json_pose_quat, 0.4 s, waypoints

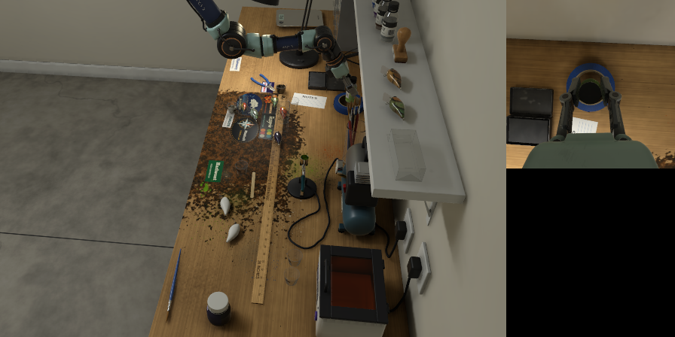R -80 608 82, -5 54 -84, 100 9 0, 34. Base. Camera 1438 413 1088, -72 -8 -69, -11 99 -1
{"arm": {"position": [-0.080, 0.608, 0.082], "rotation": [0.208, -0.649, -0.707, -0.189], "gripper": 0.034}, "base": [0.000, 0.000, 0.000]}

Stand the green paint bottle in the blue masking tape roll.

{"arm": {"position": [-0.082, 0.608, 0.055], "rotation": [0.209, -0.649, -0.707, -0.189], "gripper": 0.030}}
